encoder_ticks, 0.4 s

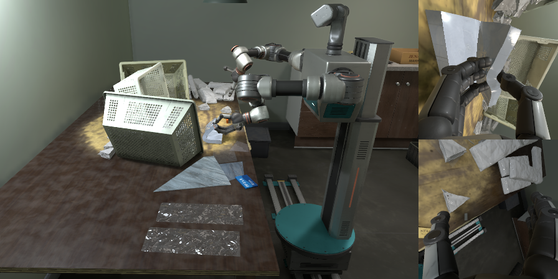R joints 87 73 -82 123 -128 115 -41, 459 -498 929, 21 -66 -72, -26 -75 61, 126, tips 0 -75 145, 23 74 147, 0 74 147, -23 74 147. L joints 89 -8 -117 101 -163 97 122, 561 -85 814, 95 -7 -31, 31 0 95, 14, tips 0 20 145, 23 -4 143, 0 -12 145, -23 -2 143. Torso joints 595. Base. Camera 586 1458 1429, 1 -91 -41, -100 -1 1
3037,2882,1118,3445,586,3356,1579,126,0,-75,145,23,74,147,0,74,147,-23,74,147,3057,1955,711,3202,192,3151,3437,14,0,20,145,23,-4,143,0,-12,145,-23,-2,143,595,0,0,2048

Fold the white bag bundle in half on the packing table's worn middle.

3038,2882,1118,3445,587,3357,1579,126,0,-75,145,23,74,147,0,74,147,-23,74,147,3087,1935,689,3200,222,3144,3469,29,0,27,145,23,-26,146,0,-25,146,-23,-25,147,594,0,0,2048
